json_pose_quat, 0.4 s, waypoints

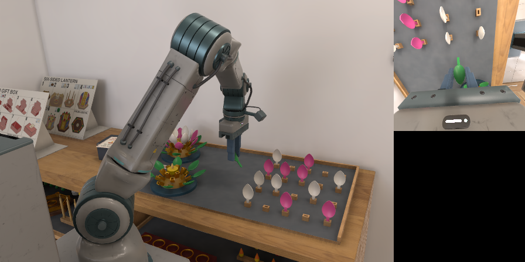R 535 -67 133, 0 3 -100, -100 3 0, 26. Base. Camera -364 -496 568, 80 50 -33, 51 -86 -5
{"arm": {"position": [0.535, -0.067, 0.133], "rotation": [0.013, -0.696, 0.718, 0.011], "gripper": 0.026}, "base": [0.000, 0.000, 0.000]}

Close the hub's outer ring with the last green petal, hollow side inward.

{"arm": {"position": [0.464, 0.032, 0.119], "rotation": [-0.040, -0.857, 0.511, -0.063], "gripper": 0.023}, "base": [-0.001, 0.000, 0.000]}
